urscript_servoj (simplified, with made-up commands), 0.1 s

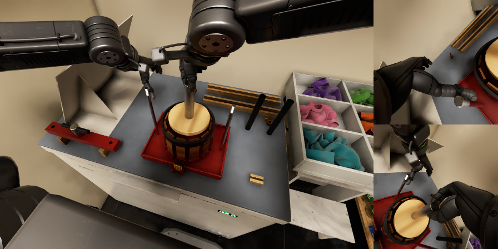R joints 133 8 -109 107 92 -54 73, 436 105 286, -1 0 -100, 87 50 -1, 19, tips 12 22 104, 20 53 105, 5 53 105, -8 36 47, -18 35 43. L joints 125 68 -123 123 71 -59 55, 499 253 199, -1 0 -100, -100 10 1, 81, tips 59 18 87, 18 -104 94, 4 -105 96, -11 -105 92, -24 -101 75. Torso joints 733. Base. Head 17 52. Camera 131 15 545, 58 18 -79, 29 -96 -1
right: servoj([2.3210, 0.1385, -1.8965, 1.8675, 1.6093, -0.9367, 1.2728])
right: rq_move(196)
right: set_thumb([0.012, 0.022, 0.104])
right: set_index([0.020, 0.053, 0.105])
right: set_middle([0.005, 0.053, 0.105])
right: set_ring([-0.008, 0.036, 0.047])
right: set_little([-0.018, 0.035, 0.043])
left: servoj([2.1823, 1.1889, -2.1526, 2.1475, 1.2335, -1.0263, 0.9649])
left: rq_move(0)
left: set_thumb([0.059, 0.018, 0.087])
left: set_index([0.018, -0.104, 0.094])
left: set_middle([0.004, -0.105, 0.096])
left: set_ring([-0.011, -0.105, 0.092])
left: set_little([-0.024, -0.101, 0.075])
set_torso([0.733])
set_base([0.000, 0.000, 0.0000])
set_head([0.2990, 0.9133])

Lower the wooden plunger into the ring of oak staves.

right: servoj([2.3252, 0.1247, -1.8900, 1.8600, 1.6149, -0.9441, 1.2766])
right: rq_move(243)
right: set_thumb([0.014, 0.043, 0.097])
right: set_index([0.018, 0.043, 0.101])
right: set_middle([0.005, 0.041, 0.100])
right: set_ring([-0.009, 0.036, 0.047])
right: set_little([-0.018, 0.034, 0.043])
left: servoj([2.1826, 1.2475, -2.1622, 2.1641, 1.2429, -0.9811, 0.8549])
left: set_thumb([-0.005, 0.041, 0.077])
set_base([0.000, 0.000, -0.0002])
set_head([0.2971, 0.9133])
